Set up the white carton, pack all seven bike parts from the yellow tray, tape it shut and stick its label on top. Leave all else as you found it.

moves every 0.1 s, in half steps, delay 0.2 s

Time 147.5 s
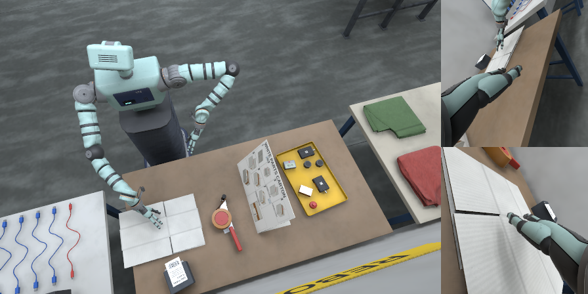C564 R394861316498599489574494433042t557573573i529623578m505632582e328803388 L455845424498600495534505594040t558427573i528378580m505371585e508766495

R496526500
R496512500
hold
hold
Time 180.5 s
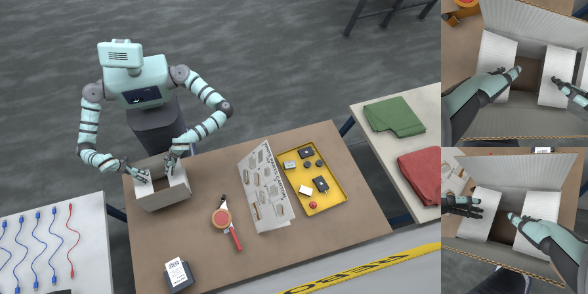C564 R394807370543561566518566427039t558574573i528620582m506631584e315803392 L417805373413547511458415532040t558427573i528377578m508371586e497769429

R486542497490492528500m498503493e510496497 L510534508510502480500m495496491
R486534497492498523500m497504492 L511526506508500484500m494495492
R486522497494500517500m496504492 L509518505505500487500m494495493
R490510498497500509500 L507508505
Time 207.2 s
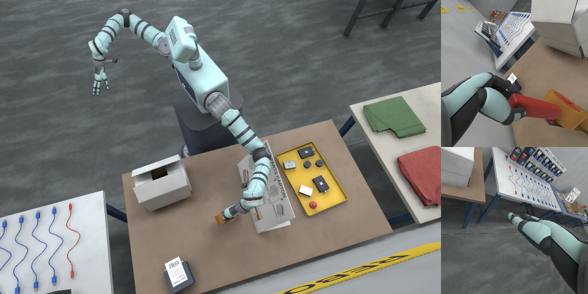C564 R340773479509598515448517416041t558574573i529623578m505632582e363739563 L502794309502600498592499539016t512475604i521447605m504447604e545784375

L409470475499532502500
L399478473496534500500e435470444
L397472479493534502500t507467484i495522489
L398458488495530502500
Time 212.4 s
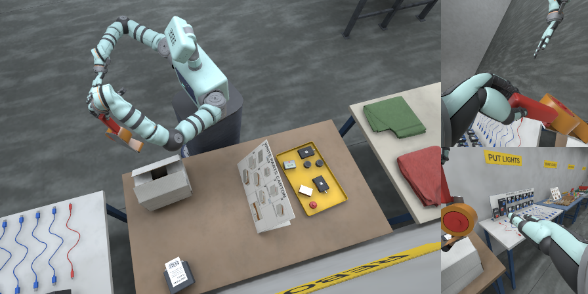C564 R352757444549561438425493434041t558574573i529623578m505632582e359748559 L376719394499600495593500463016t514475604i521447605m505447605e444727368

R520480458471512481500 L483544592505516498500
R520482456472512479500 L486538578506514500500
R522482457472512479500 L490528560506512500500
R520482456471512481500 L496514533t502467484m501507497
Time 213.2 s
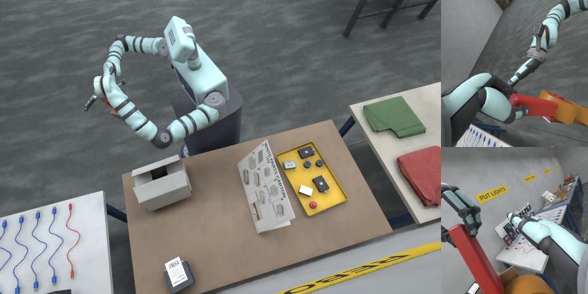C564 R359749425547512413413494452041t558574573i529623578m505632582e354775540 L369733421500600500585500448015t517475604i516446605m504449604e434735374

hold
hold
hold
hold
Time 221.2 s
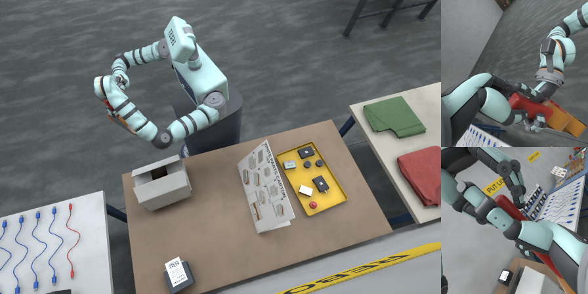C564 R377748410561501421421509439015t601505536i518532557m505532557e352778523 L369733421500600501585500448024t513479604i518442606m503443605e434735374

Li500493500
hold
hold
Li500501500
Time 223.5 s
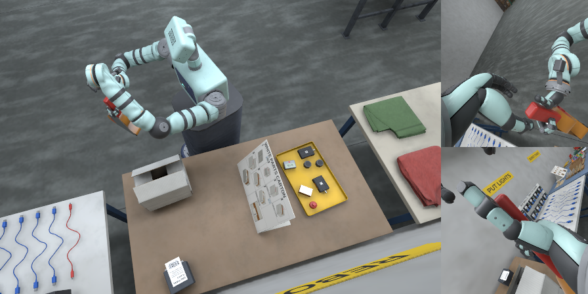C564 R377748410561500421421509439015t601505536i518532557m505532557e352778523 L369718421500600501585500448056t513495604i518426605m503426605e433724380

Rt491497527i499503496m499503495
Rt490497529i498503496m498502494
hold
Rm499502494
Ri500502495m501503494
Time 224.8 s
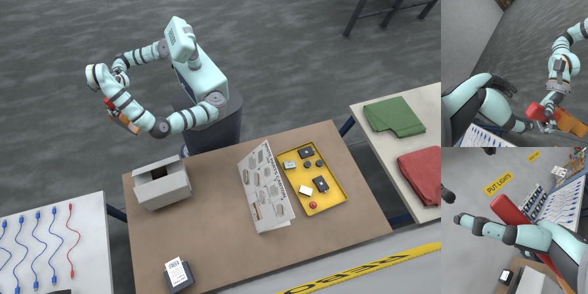C564 R377748410561500421421509439015t586505572i517532557m505532556e352778523 L369718421500600501585500448056t513495604i518426605m503426605e433724380

Rt494504505i500502495m500503495
Rt492505505i502501494m502502493
Rt493505504i503500493m504501492
hold
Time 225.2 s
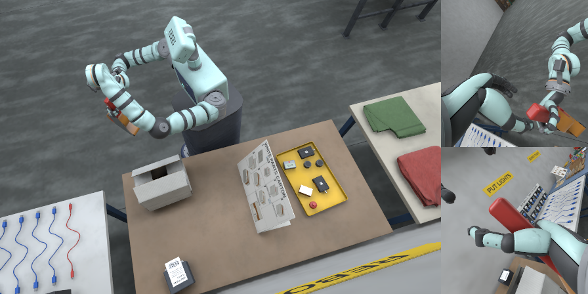C564 R377748410561500421421509439011t576510581i516533557m503533557e352778523 L369718421500600501585500448056t513495604i518426605m503426605e433724380

hold
R504472501i500504497m499504497 L504472500
R504448501i499504498m498505498 L504448500
R504438501i498504498m497505498 L504440501
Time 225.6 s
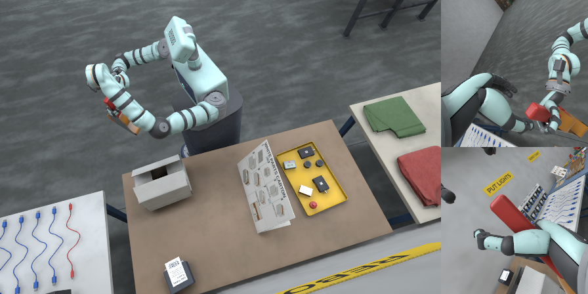C564 R377747410561500421421509439006t571513583i518532556m506531555e352777522 L369717421500600501585500448056t513495604i518426605m503426605e434722381

R504440501 L504446501
R504462501i499502495m500503496 L506466502
R504486500i501501494m502502494
hold
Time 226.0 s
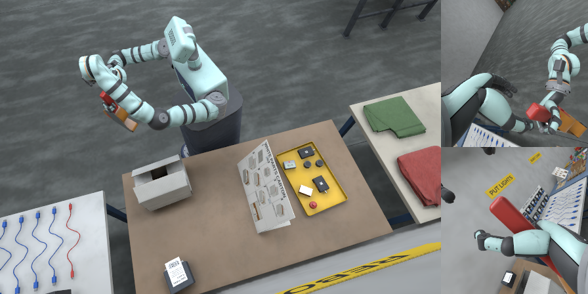C564 R377735410561500421421509439008t570513584i515533558m503533557e350768521 L369706421500600501585500447056t513495604i518426605m503426605e434714387

L503498499
R504496500503500503500
hold
R506490502501500503500 L506490502
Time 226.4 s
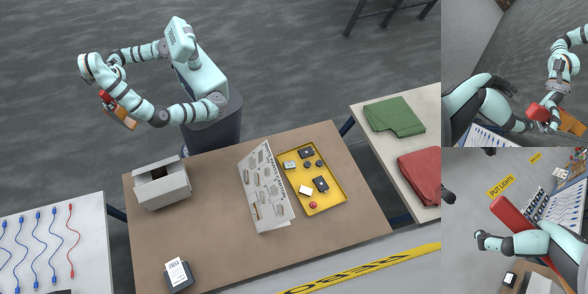C564 R377735410561500421421509439007t570513584i516533557m504532556e350768521 L369705420500600501585500448056t513495604i518426605m503426605e434714387

R506476502e506492496 L508476503497500501500e509474505
R506458502501500503500e512484492 L508460503e515452506
R508448503e514472492 L508450503e514444509
R506452500e513468494 L506452500e508450512
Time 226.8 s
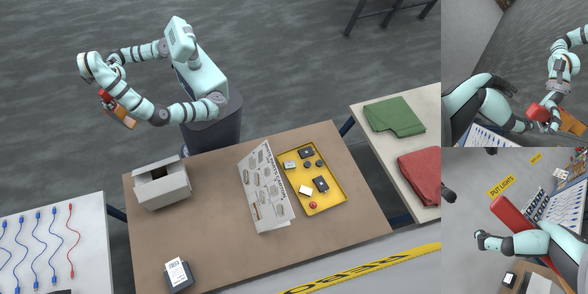C564 R377732410561501421421509439007t570513584i516532557m504532556e351766519 L369702421500600500585500448056t513495604i518426605m503426605e436707388

R503458499e512470496 L503458499e505458508
R501474498e511480500 L499474497e502470501
R499490497 L497492497503500499500e498490499
Le497502501
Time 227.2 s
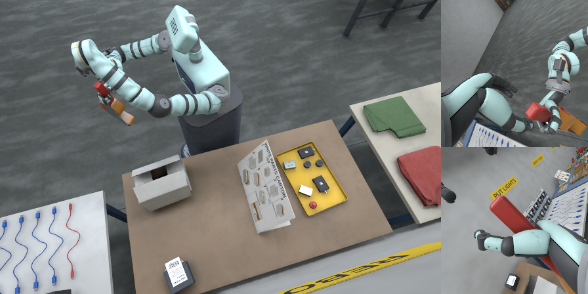C564 R378722410561501421421508439007t570513584i516532557m504532556e354761519 L370692421500600500585500448056t513495604i518426605m503426605e438697390

hold
hold
hold
hold
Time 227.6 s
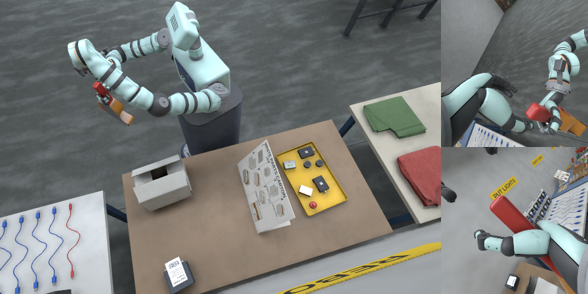C564 R377722410561501421421508439007t570513584i516532557m504532556e354761518 L368692420500600501585500448056t513495604i518426605m503426605e438698390

B500499506
B501498515
R503496499502500501500 B502496525
R503496499 L503498499 B502494534
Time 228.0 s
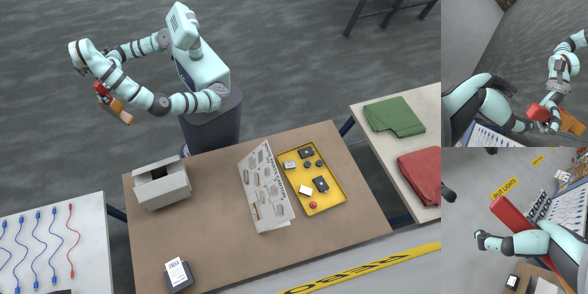C564 R378722409562501422422508438007t570513584i516532557m504532556e353761516 L370692420500600501586500449056t513495604i518426605m503426605e439698389

B502493543
B503492551
B504490558
B504489565
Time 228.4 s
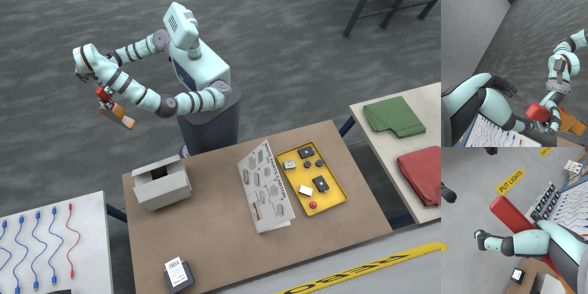C564 R384722401571501429430509430007t570513584i516532557m504532556e346761503 L374692410500600501591500459056t513495604i518426605m503426605e449698388

B504489570
B504488573
R504496501 B505488576
B505488578
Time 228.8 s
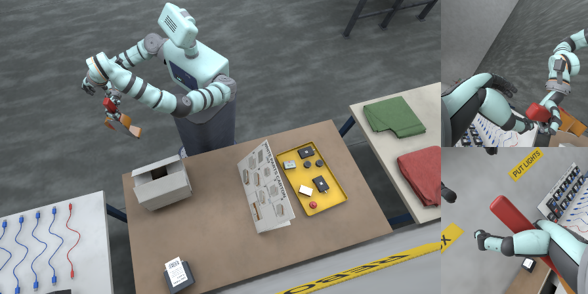C564 R398722388584501445446509417007t570513584i516532557m504532556e340761480 L386692396500600501598500478056t513495604i518426605m503426605e464698389

B505487578
B505487577
B505488574
B505489571
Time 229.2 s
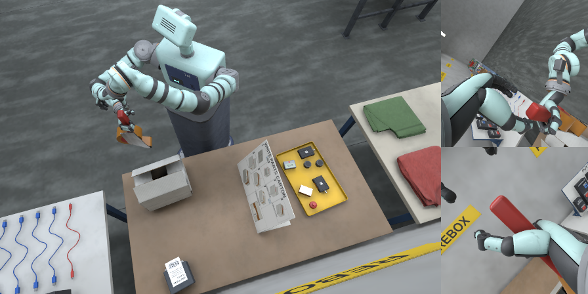C564 R417722377594501467467509406007t570513584i516532557m504532556e338761452 L404692382500600501600500503056t513495604i518426605m503426605e481698394

R503496503501500503500 B504490566
B504490561
B503491554
B502493546
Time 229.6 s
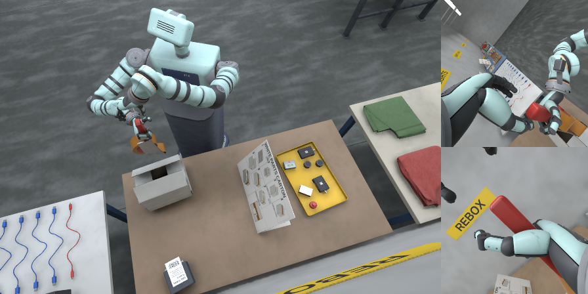C564 R435722372599501488488509401007t570513584i516532557m504532556e342761429 L422692373500600501597500524056t513495604i518426605m503426605e494698401

B502494537
B502495528
R503496503 B501497519
B500499509
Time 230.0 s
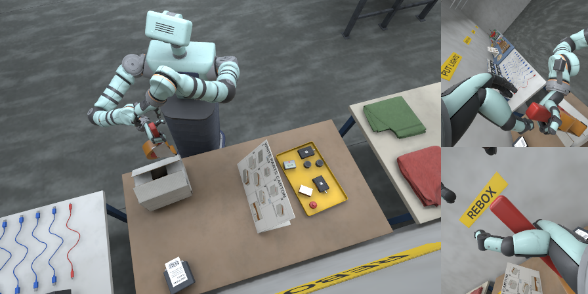C564 R447722370600501502502509400007t570513584i516532557m504532556e347761416 L434692370500600500593500537056t513495604i518426605m503426605e500698407

hold
hold
hold
hold
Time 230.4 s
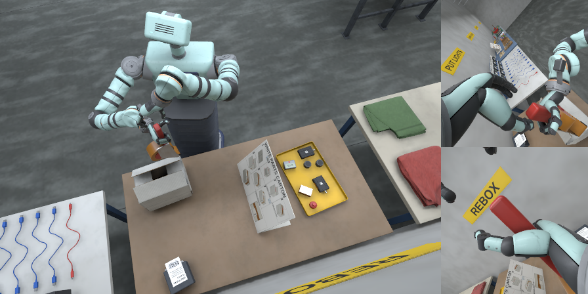C564 R449722370600501504504509400007t570513584i516532557m504532556e348761414 L436692369500600501592500539056t513495604i518426605m503426605e501698408

hold
R475490469501504503500 L494504528497484503500t500503500i500497500m501497500
R447486436503508503500 L485512552495468509500t500509500i500491500m501491500
R434484431502510505500i501503496m500503497 L482522555496464511500t500510500m500490500
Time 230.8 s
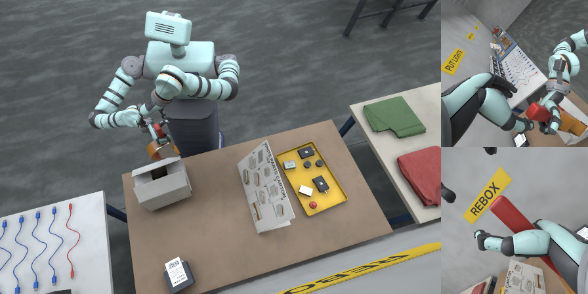C564 R447722367600501503503510401007t570513584i516532557m504532556e346760415 L435692372499600499590501544057t513496604i518426605m503426605e504698408

R430484436502510505500i502503496m500503496 L482528549496466511500i500493500
R422484445503510503500 L480538537497466509500
R414488455503510503500i502502495m501503495 L479550527498464512500i500498500
R408494472502510505500m501502494 L479564516500464513500
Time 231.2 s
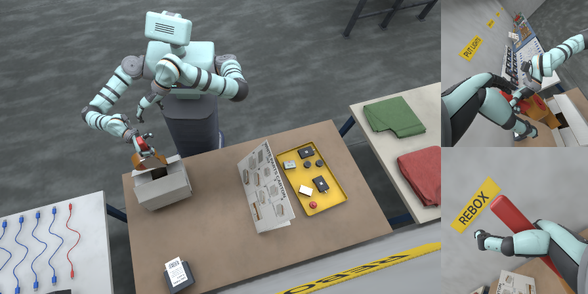C564 R431719352600502496496512401007t570513584i517533557m504532556e340753418 L430700381492599494574510566077t513506604i518416605m503416605e512699408

R404498490500510506500i500502494 L479576505501466513500
R403508502498508506500 L480584497501466513500
R407516510499508504500 L485588490501466513500e496534482
R409528509497508503500 L488592485501466513500
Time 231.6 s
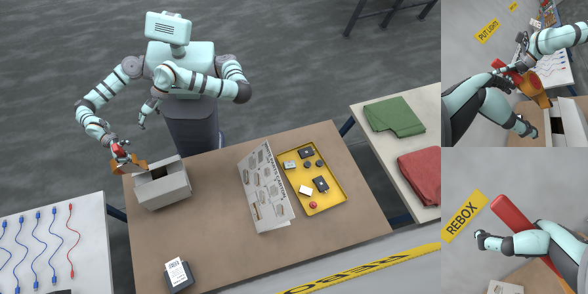C564 R409720347599505489489512401007t570513584i517532556m505532556e330752427 L425717382484598491552517584078t513506604i518415605m503416605e515702406

R415540505494506504500 L492596480503466514500
R426552494494504504500 L498596476505466515500
R434560482494504504500 L503592475505466515500
R443568470492504505500 L507588475505466515500
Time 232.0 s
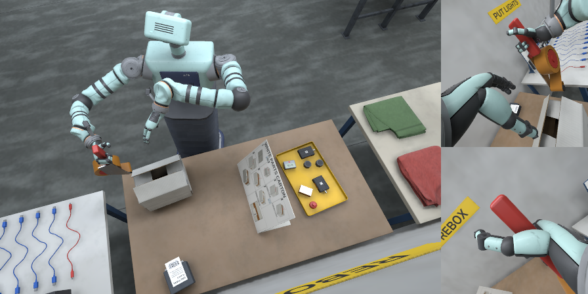C564 R389729347599505484484508402007t570513584i517532556m505532556e324760437 L422738377476596488527519595078t513506604i518415605m503416605e514710402

R450570462492504505500 L511584476506466513500
R460574459492502504500 L516580480506466513500
R471578464492502504500 L520576482508466514500
R492584482 L521572482508466514500
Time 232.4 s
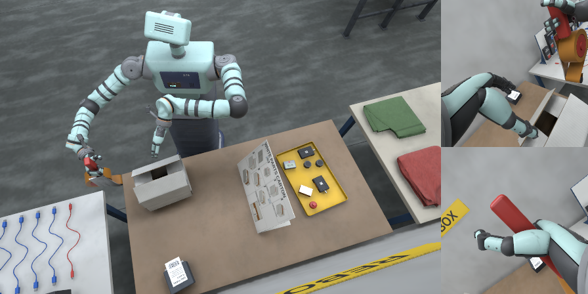C564 R377746338598505482481502402007t570513584i517532556m505532556e329773437 L423758371470594485499516599078t513506604i518415605m503416605e512719399

R509584499 L525568486508464512500
R511550504499502502500 L526564488508464512500
R507512505 L523566489508468512500
L517580494504480508500
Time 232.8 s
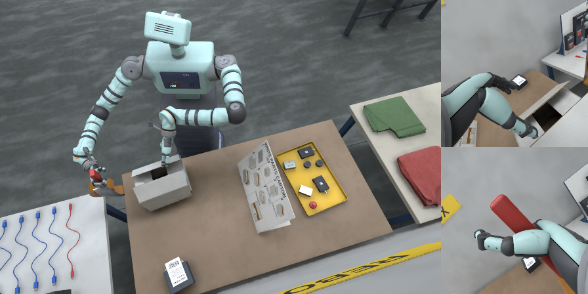C564 R376763335598504480480500402007t570513584i517532556m505532556e335783438 L428775367465592482471507595078t513506604i518415605m503416605e511727397

L510586497501492503500
L506554500
L503516503
L502498505
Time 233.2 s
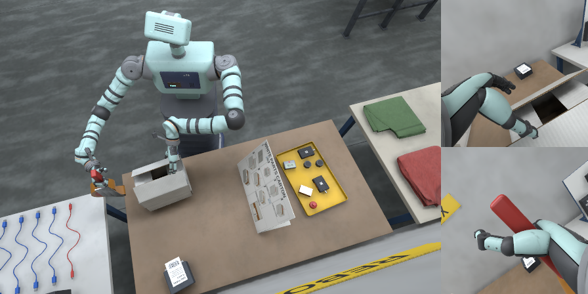C564 R376763335598505480480500402007t570513584i517532556m505532556e335783438 L430791365464591481462504592078t513506604i518415605m503416605e510737396

hold
hold
hold
L502496501
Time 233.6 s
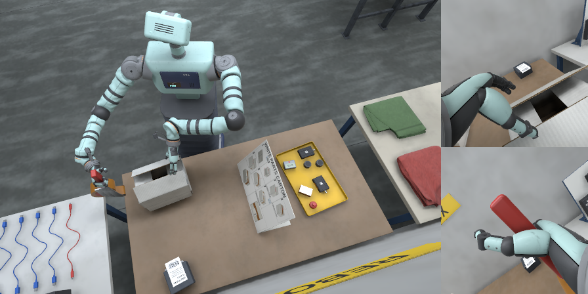C564 R376763336598505480480500402007t570513584i517532556m505532556e335783438 L430791365464591481462504592078t513506604i518415605m503416605e510737396

R504494501 L503496499
hold
hold
hold
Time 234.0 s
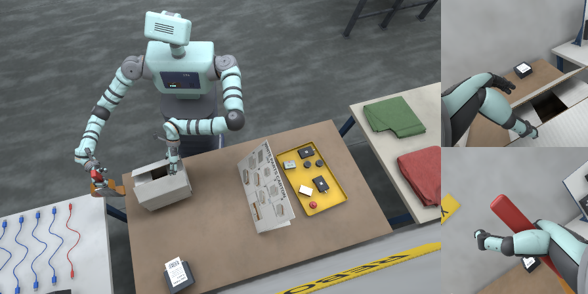C564 R376763335598505480480500402007t570513584i517532556m505532556e335783438 L430791365464591481462504593078t513506604i518415605m503416605e510737396

R508518507 L500530504
R514540509 L500562506
R514544507 L500568506
R514540507 L500560504
R519528511 L503554503e498556506
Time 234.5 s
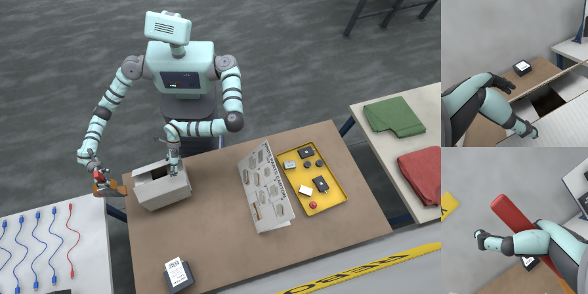C564 R378769336598505480480500402007t570513584i517532556m505532556e338787440 L430800365464591481462504593078t513506604i518415605m503416605e509745396

R523516513 L503550503m500500501e503566510
R524506511 L503544503m500501501e504566512
R523500508501498503500 L503538503t498500500e503558514
R527496508505498493500 L501528503t497500500e501538509
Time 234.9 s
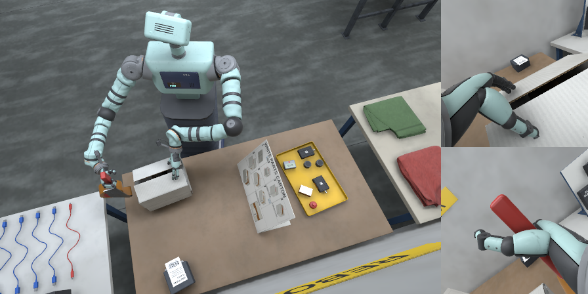C564 R382776338598505480480500402007t570513584i517532556m505532556e339791442 L429811365464591481462504593079t515506604i518415605m504414605e509757398

R531492507508500484500 Lt496500500
R528488506511500476500 Lt495499500m498501501
R519486505510500472500 Lt495499500
R514486503511500470500 Lt495499500m497501501
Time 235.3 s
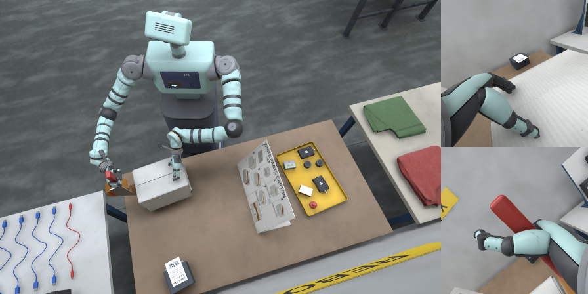C564 R387775340598497481481506402007t570513584i517532556m505532555e341793443 L430815366464591481462505592079t515507604i518415605m505415605e509761399

R510486502512500473500 Lt495499500
R512482502
R519478507503502492500 Lm498501502
R532474512499502502500t499503500i502502496m501504497 Lt495498500
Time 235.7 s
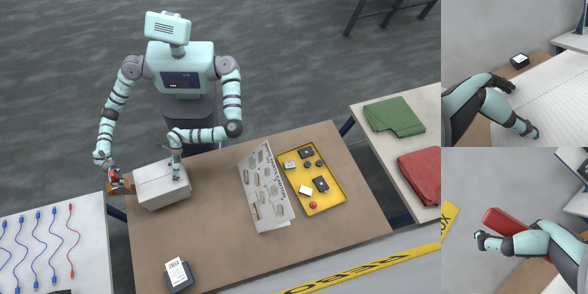C564 R388773340596483480483515403006t570513584i516531559m504531556e342794443 L429814365464591480462505592079t513507604i518415605m503415605e509761399

R546472515499500508500t497506499m502504497
R553472518497500514500t497506499
R557476519494500515500t498504499m503504496
R553480518494500515500t500500499m503503495e489480494
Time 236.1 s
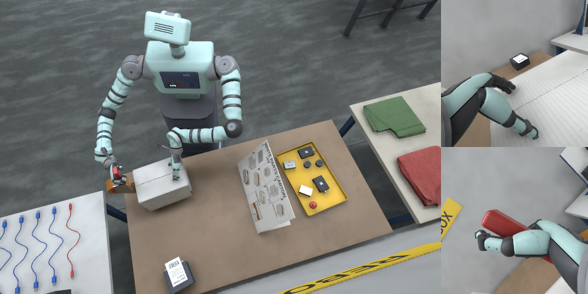C564 R394769343598491481482509402003t568516584i516531560m504532557e337789442 L429814365464591480462505592078t513506605i518415605m503415605e509761399

R549480518494500515500t501498500m503503494e492482493
R549486518494502515500e493484491 Lm499501501
R551492517494502517500m499503495e504496489
R551494517496500518500m498502494e515508488
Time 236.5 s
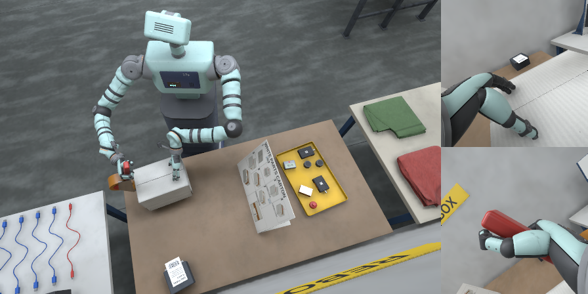C564 R404766347598507481481499402003t567516583i516531560m506532557e334784441 L429814365464591480462505592078t512506604i518415605m503415605e509761399

R549496516496500516500t500501500i502502495m497502494e521516491
R546502515496502511500m498502493e524522494
R542504513497502508500m500502493e527526495
R546506515498500506500m503502492e531528497
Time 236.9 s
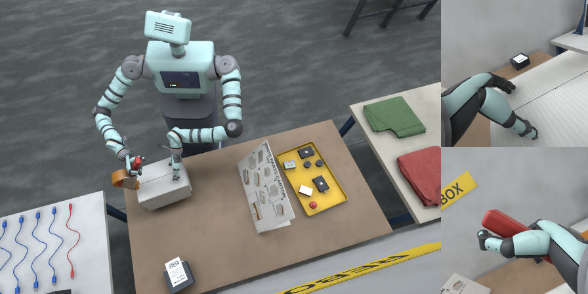C564 R414766350596521480482490402003t568516584i517531561m503532557e337786438 L429814366464591480462505592078t512506604i518415605m504415605e509761399

R548508516499500504500e533530497 Lt497499500
R544508514501500503500e533530497
R538508512502500501500e530528500 Lm498502500
R523506506m500504497e518518503
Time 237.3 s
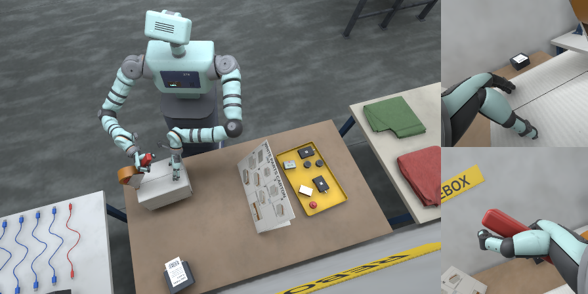C564 R423768354594528479482485403002t568516584i517531560m504531556e344791437 L430814366464591480462505592078t513506605i518415605m504415605e509761399

Re507510505
R502502501m500504497 Lm498502501
Ri502502495m501503496
R502502501m501503495 L505504498t498497500i500504500m499505501
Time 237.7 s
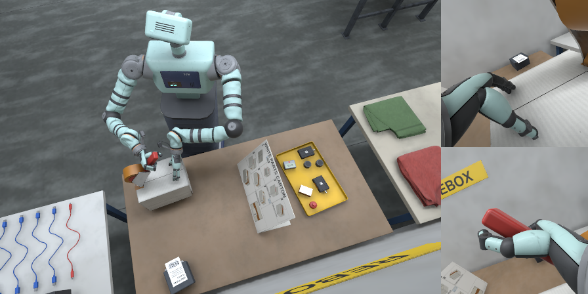C564 R427769355593530479483485403003t568516584i517531560m504532557e346792436 L430814366464591480462505592078t513506605i518415605m504415605e509761399

R508504503501500496500m502502494 L523484485503508497500t500495500i500506500m499506500
R514506503 L545460470507516494500i500506500
R519506505501500496500 L567456457507524492500t501496500i500505500m500505500
R520506510501500498500 L584470446508530490500t501496500m500504500
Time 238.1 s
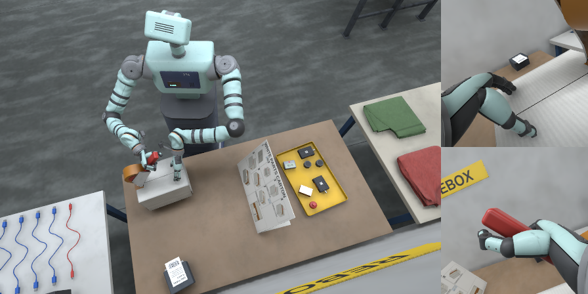C564 R427769355593531479483484403003t568516584i518531561m505532557e346793436 L434811362465592485468504595069t512502605i518421605m503420605e515757399

R518506509 L589476445509534488500t500495500i500504500m500502500
R518506509501500496500 L587474449507534488500t501481500i499513500m500507500e568454517
R526510512498500499500 L579474461507534488500t500498500i500502500m500501500
R535514515497500501500 L569474476509534486500t500503500i500497500
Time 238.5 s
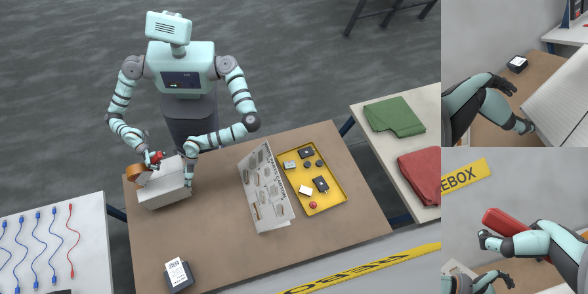C564 R431770357592534479484483403003t568516584i518531561m505532557e349794436 L453805351471596498492500600056t513494605i518428605m503424605e532747402

R548516520499500504500 L563472485509534486500
R559520524498500506500 L560470493507534486500
R566522524497500508500 L553470496507534486500
R563524526497502509500 L542470496509534486500
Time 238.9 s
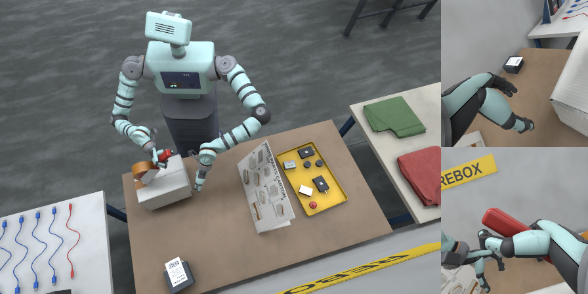C564 R441774361589540478486478404003t568516584i518531561m505532557e357799435 L468800347482598511518493598059t513496605i518425605m503425605e541739406

R561524525497500508500 L525468495509536486500
R561524525497500508500 L503466492507536486500
R559520524498500506500 L466460487507534486500
R559514526499500502500e550516510 L434454482507532486500
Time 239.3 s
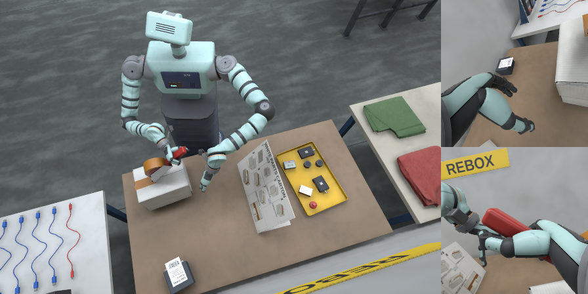C564 R455779366584549475488472405003t568517584i518531561m505532557e369804435 L475793346496598520542483589060t513497605i518425605m503424605e541735406

R559512526500500500500e537504499 L411454480507530488500
R559512524500500500500e525494486 L400462482507528488500
R559514524500500500500e520488480 L397482490506526489500
R559512526498500499500e523488479 L396502498503522492500
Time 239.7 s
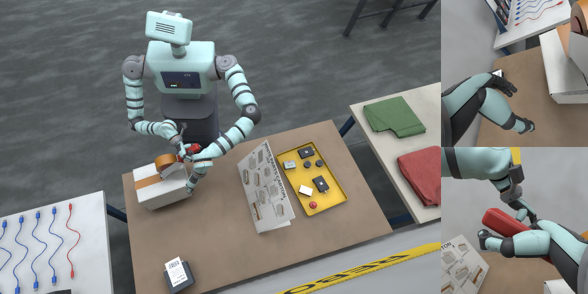C564 R468782371581553475490470405003t568517584i518531561m505532557e377804433 L458784341511596526559473576060t513497605i518425605m503424605e520733398

R559512526498502499500e534496489 L407530510501512496500
R561514525499500502500e546504502 L418556519
R556516523499500504500e544506508 L425568523
R548524520498500506500e535506509 L429572525
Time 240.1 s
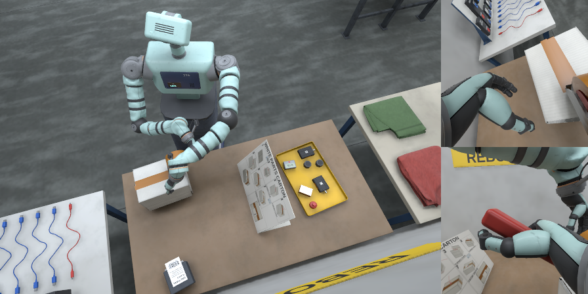C564 R481785376578557473492467406003t568517584i518531561m505532557e385802430 L437791342518595527566468568060t513497605i518425605m503424605e498737396

R542528518497500508500e531504507 L442576523
R537528516495500509500e530502507 L458574521
R537530516495500509500e527502508 L477562515498500499500
R535530515497500509500e526500505 L494546511
